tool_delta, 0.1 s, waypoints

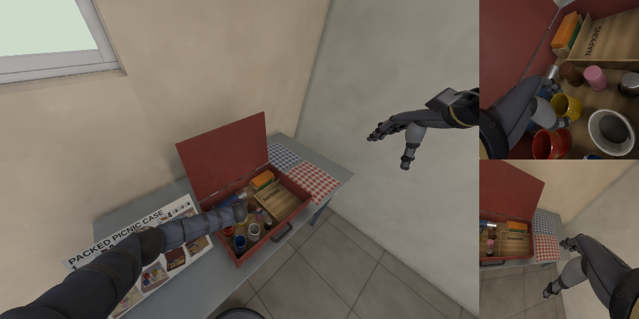R 394 264 335, 0 100 0, -5 0 100, 96, tips 15 -12 123, 21 106 124, 4 106 125, -13 107 122, -28 104 102. L 11 752 422, -2 100 0, -4 0 -100, 51, tips 15 -12 125, 24 -78 125, 6 -78 125, -10 -43 56, -22 -42 51. Base. Head -3 42. Camera 828, 0 67 75, 100 0 0

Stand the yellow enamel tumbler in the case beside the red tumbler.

R500500500500500499500t500500500 L500500502500500500506t500502500i500496500m500496500r500501500l501501501 B499500500
